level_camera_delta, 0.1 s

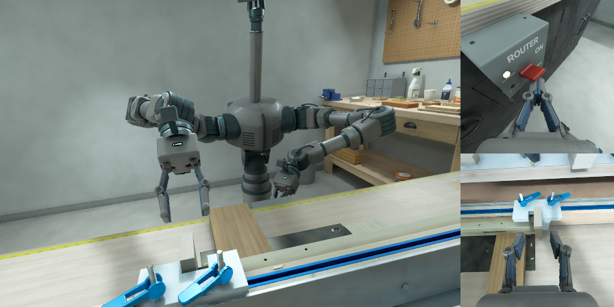R -87 190 326, 16 61 -77, -98 0 -20, 48. L 100 407 656, -56 50 -66, -76 0 65, 0. Base. Camera 1204, -3 30 95, 100 8 0

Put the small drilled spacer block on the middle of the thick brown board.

R502515484500500500500 L518485520500500500524 B500500500
